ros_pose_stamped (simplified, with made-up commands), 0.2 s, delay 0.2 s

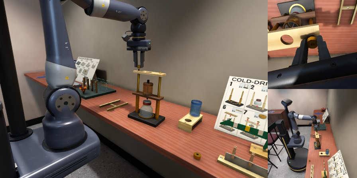R 429 -56 281, 13 3 -99, -25 97 0, 22. Base. Camera -145 -534 360, 72 64 -27, 67 -74 4
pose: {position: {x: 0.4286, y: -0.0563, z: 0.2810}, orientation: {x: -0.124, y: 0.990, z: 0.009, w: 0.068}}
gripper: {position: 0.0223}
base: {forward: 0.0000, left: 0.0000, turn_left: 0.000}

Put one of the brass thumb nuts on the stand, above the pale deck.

pose: {position: {x: 0.4281, y: -0.0565, z: 0.2714}, orientation: {x: -0.124, y: 0.990, z: 0.012, w: 0.069}}
gripper: {position: 0.0127}
base: {forward: 0.0000, left: -0.0001, turn_left: 0.000}
